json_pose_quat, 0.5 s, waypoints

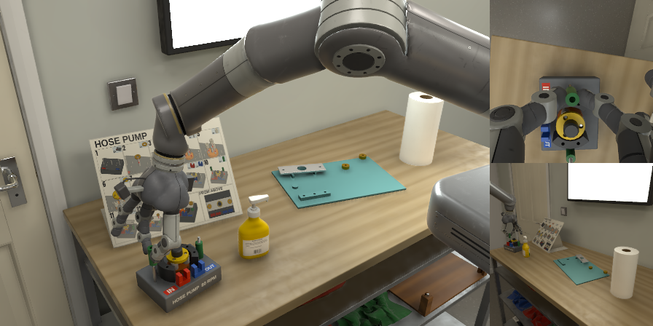R 449 562 960, -4 27 -96, 97 25 3, 9, tips 0 -17 175, 30 94 176, 0 16 178, -30 95 176. Base. Camera -308 716 1535, 80 -38 -46, -44 -90 -1
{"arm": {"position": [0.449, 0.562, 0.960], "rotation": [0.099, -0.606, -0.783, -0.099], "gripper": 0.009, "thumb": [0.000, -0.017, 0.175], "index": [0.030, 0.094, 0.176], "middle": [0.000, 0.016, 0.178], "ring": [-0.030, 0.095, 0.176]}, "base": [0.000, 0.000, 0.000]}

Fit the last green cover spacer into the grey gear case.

{"arm": {"position": [0.450, 0.562, 0.945], "gripper": 0.000, "thumb": [0.000, -0.007, 0.171], "index": [0.030, 0.095, 0.176], "middle": [0.000, -0.002, 0.170]}}
